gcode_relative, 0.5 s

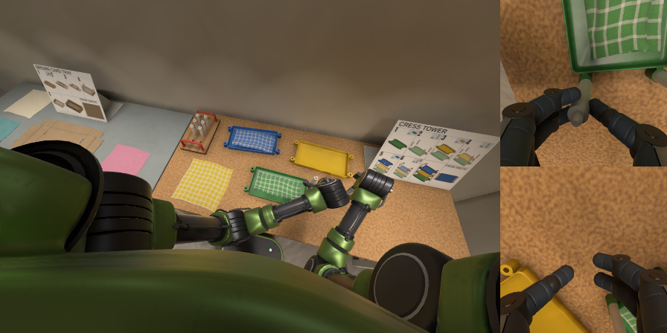R 437 -372 122, 1 0 -100, -82 57 0, 20, tips 0 -19 145, 12 18 146, -12 18 146. L 364 -216 117, -8 2 -100, 96 -26 -8, 7, tips 0 12 144, 12 -11 146, -12 -14 146. Base. Camera 95 12 846, 45 10 -89, 22 -97 0

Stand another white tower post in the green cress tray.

T2 G91 G1 X-0.1 Y0.9 Z-4.5 A-0.2 B1.1 C0.0 S0.0
